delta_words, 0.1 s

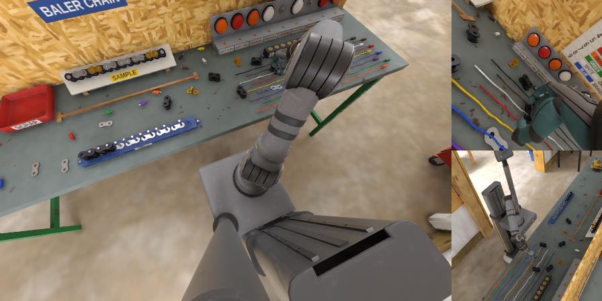R 226 505 587, -1 100 0, -34 0 94, 19, tips 13 17 90, 14 62 92, 6 36 63. Base. Camera 579, 0 93 36, 100 0 0

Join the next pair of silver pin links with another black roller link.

R left 26 down 4 away 64 cw 9t500500500i500501500m500500499
